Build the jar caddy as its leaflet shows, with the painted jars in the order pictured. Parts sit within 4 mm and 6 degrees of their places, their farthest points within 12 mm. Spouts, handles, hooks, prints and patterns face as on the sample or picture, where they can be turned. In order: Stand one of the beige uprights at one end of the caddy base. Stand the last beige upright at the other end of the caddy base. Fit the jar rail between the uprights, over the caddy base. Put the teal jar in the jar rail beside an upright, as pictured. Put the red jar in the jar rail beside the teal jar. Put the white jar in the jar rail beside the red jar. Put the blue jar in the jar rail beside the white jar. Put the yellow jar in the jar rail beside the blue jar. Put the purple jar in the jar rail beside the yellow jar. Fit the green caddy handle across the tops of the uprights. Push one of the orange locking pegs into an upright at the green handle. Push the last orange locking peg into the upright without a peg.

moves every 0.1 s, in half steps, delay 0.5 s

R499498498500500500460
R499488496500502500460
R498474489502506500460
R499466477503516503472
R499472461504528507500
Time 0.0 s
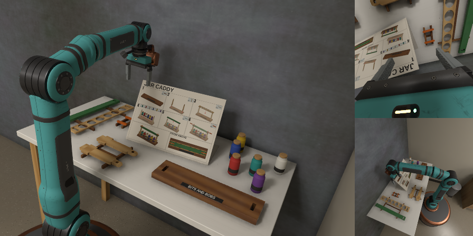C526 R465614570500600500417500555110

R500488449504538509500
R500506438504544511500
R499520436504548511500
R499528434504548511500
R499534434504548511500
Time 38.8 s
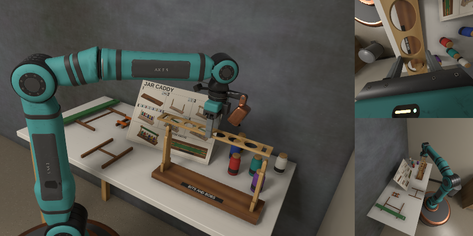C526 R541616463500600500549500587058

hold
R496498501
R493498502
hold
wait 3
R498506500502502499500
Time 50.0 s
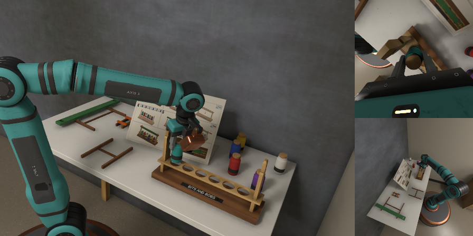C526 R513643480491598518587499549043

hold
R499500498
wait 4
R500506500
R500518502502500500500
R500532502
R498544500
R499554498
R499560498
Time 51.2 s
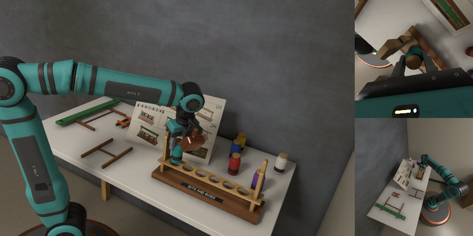C526 R513644480491598518587499549043

R498550500
R498536500
R498518500
hold
hold
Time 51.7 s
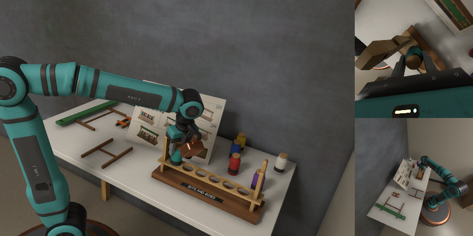C526 R513651480490598519587499549043

hold
R498500500500500500513
hold
hold
hold
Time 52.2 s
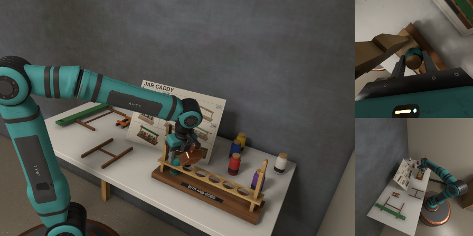C526 R513658480490598519587499549043

R499486498
R499468498
R500438498
R502406500
R521392505498502500507
R551398510494502499500
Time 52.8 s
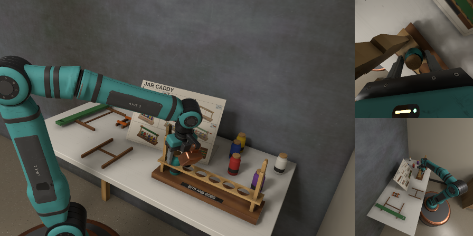C526 R513659480490598519587499549056

R586420519492502498500
R615444526491502496500
R631468527489502495500
R639486529487502493500
R641502530487504493500
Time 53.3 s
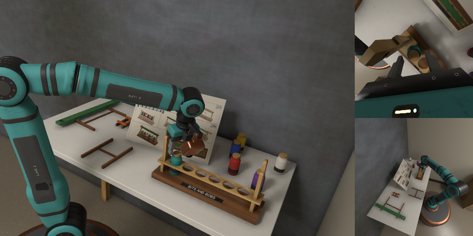C526 R514645480491598518587499549063

R639514529487504493500
R637528529489504493500
R633540530489502493500
R621554527489502493500
R605568523491502494500
